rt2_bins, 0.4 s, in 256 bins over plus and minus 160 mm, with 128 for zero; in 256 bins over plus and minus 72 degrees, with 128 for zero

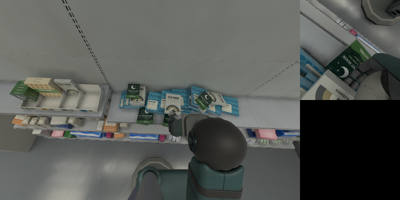R 102 534 129, 13 93 -34, -14 -32 -94, 34, tips 15 22 125, 21 71 126, 4 72 126. Base. Head 90 62. Camera -60 238 890, 0 47 -88, 100 0 0

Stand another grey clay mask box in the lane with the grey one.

0 130 140 128 128 128 128 163 128 128 128 128 128 128 128 128 128 128 128 128 128 128
